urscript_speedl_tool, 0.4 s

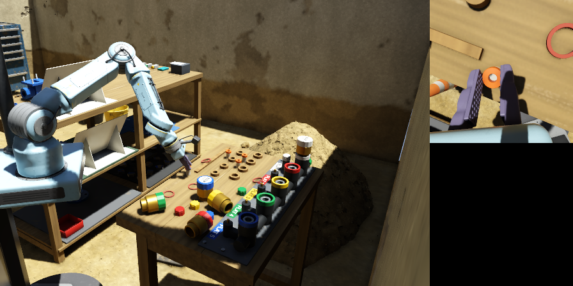R -84 632 1185, 53 85 1, 1 1 -100, 22. Base. Camera 674, 1 41 91, 100 -3 0

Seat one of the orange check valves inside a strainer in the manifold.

speedl(in_tool([0.088, 0.051, -0.073, -0.01, 0.00, 0.00]), a=5)
rq_move(183)
set_base([0.000, 0.000, 0.000])
